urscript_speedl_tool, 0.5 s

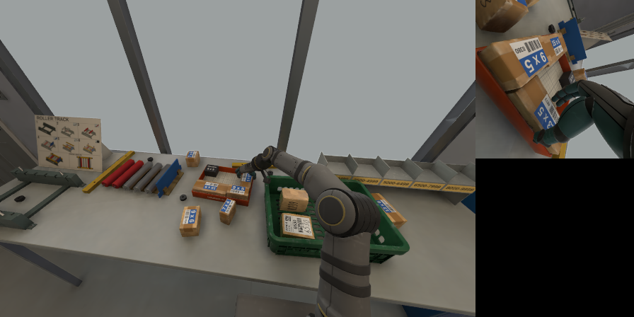R 43 532 564, 9 93 35, -97 1 22, 59, tips 13 3 105, 18 75 106, 4 75 106. Base. Camera 1443, 0 60 80, 100 0 0

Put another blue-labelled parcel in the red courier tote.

speedl(in_tool([-0.060, -0.081, -0.142, 0.01, 0.01, 0.41]), a=5)
rq_move(14)
set_thumb([0.000, -0.019, 0.000])
set_index([0.000, 0.018, 0.000])
set_middle([0.000, 0.018, 0.000])
set_base([0.000, 0.000, 0.000])
